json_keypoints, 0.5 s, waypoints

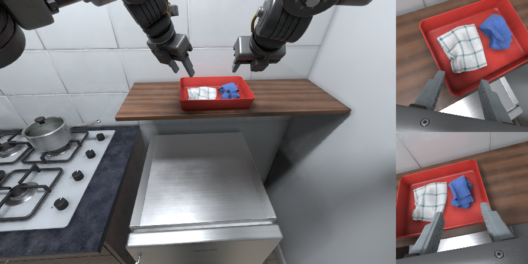R 643 -185 1332, 74 -1 -67, -1 -100 0, 56. L 684 2 1314, 43 -34 -83, -62 -79 0, 52. Base. Head -4 39. Camera 136 -6 1503, 78 -5 -63, -7 -100 0
{"right": {"points": [554.2, -183.8, 1411.8, 643.9, -147.0, 1331.5, 642.9, -223.3, 1331.6]}, "left": {"points": [632.0, 43.6, 1413.6, 661.7, -26.0, 1313.7, 706.4, 30.8, 1313.6]}, "base": [0.0, 0.0, 0.000], "head": [-0.070, 0.679]}

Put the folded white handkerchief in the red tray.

{"done": true}
